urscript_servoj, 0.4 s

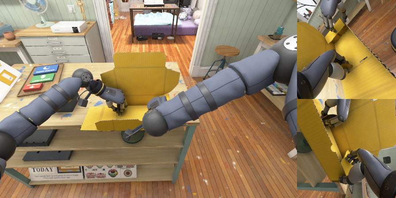R joints 109 14 -122 119 42 -86 89, 519 -64 69, 34 -43 -84, 93 32 21, 60, tips 15 9 125, 21 85 126, 4 83 125, -13 78 122, -27 81 109. L joints 63 35 -58 79 93 -72 -59, 591 131 19, 13 -1 -99, -1 100 -1, 0, tips 16 -41 123, 21 -53 125, 4 -52 123, -13 -51 121, -24 -50 109. Torso joints 626. Base. Head -1 42. Camera 128 -3 505, 75 -1 -66, -2 -100 0
servoj([1.8957, 0.2479, -2.1285, 2.0693, 0.7258, -1.5032, 1.5618]) # right
rq_move(96) # right
set_thumb([0.015, 0.009, 0.125]) # right
set_index([0.021, 0.085, 0.126]) # right
set_middle([0.004, 0.083, 0.125]) # right
set_ring([-0.013, 0.078, 0.122]) # right
set_little([-0.027, 0.081, 0.109]) # right
servoj([1.0962, 0.6130, -1.0198, 1.3721, 1.6154, -1.2649, -1.0245]) # left
rq_move(255) # left
set_thumb([0.016, -0.041, 0.123]) # left
set_index([0.021, -0.053, 0.125]) # left
set_middle([0.004, -0.052, 0.123]) # left
set_ring([-0.013, -0.051, 0.121]) # left
set_little([-0.024, -0.050, 0.109]) # left
set_torso([0.626])
set_base([0.000, 0.000, 0.0000])
set_head([-0.0188, 0.7315])

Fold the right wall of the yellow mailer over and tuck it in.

servoj([1.8858, 0.2142, -2.1137, 2.0037, 0.7979, -1.5080, 1.4689]) # right
rq_move(102) # right
set_thumb([0.016, 0.011, 0.125]) # right
set_index([0.022, 0.085, 0.126]) # right
set_little([-0.027, 0.080, 0.109]) # right
servoj([1.0814, 0.5976, -1.0333, 1.3196, 1.6157, -1.2704, -1.0448]) # left
set_thumb([0.022, -0.079, 0.099]) # left
set_index([0.019, -0.029, 0.113]) # left
set_middle([0.005, -0.042, 0.119]) # left
set_ring([-0.012, -0.046, 0.119]) # left
set_little([-0.027, -0.049, 0.108]) # left
set_torso([0.623])
set_base([0.000, 0.000, 0.0002])
